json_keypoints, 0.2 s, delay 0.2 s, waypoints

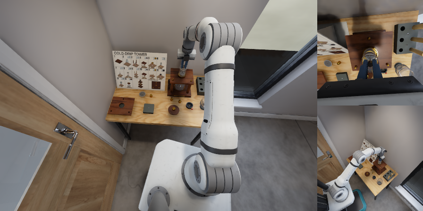R 699 185 249, 0 0 -100, 19 -98 0, 12. Camera -10 169 844, 50 14 -86, 27 -96 0
{"arm": {"points": [699.5, 185.6, 369.3, 696.2, 201.0, 249.2, 702.4, 169.5, 249.3]}}

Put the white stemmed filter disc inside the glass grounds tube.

{"arm": {"points": [699.5, 185.5, 362.9, 696.6, 199.9, 242.9, 702.4, 170.7, 243.0]}}
